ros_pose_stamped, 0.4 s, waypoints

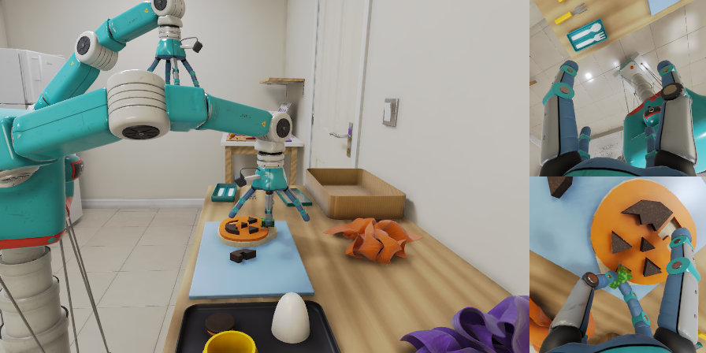R 563 -399 48, 0 1 -100, 47 88 1, 8, tips 0 -10 124, 87 0 116, 0 11 124, -87 0 116. L 416 -51 344, 0 0 -100, 0 -100 0, 126, tips 0 73 123, 73 0 123, 0 -73 123, -73 0 123. Base. Camera 229 -1073 332, 42 88 -24, 90 -43 2
right_pose: {position: {x: 0.5633, y: -0.3993, z: 0.0480}, orientation: {x: -0.244, y: -0.970, z: -0.004, w: 0.000}}
right_gripper: {position: 0.0079}
right_thumb: {thumb_x: 0.0000, thumb_y: -0.0104, thumb_z: 0.1240}
right_index: {index_x: 0.0868, index_y: 0.0000, index_z: 0.1160}
right_middle: {middle_x: 0.0000, middle_y: 0.0109, middle_z: 0.1240}
right_ring: {ring_x: -0.0869, ring_y: 0.0000, ring_z: 0.1158}
left_pose: {position: {x: 0.4164, y: -0.0511, z: 0.3438}, orientation: {x: 1.000, y: 0.000, z: -0.001, w: 0.000}}
left_gripper: {position: 0.1261}
left_thumb: {thumb_x: 0.0000, thumb_y: 0.0727, thumb_z: 0.1231}
left_index: {index_x: 0.0728, index_y: 0.0000, index_z: 0.1231}
left_middle: {middle_x: 0.0000, middle_y: -0.0728, middle_z: 0.1231}
left_ring: {ring_x: -0.0728, ring_y: 0.0000, ring_z: 0.1231}
base: {forward: 0.0000, left: 0.0000, turn_left: 0.000}

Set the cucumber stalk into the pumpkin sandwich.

right_pose: {position: {x: 0.5628, y: -0.3994, z: 0.0410}, orientation: {x: -0.244, y: -0.970, z: -0.004, w: 0.000}}
right_gripper: {position: 0.0000}
right_thumb: {thumb_x: 0.0000, thumb_y: -0.0054, thumb_z: 0.1217}
right_index: {index_x: 0.0867, index_y: 0.0000, index_z: 0.1160}
right_middle: {middle_x: 0.0000, middle_y: 0.0030, middle_z: 0.1201}
right_ring: {ring_x: -0.0866, ring_y: 0.0000, ring_z: 0.1160}
left_pose: {position: {x: 0.4162, y: -0.0512, z: 0.3439}, orientation: {x: 1.000, y: 0.000, z: 0.000, w: 0.000}}
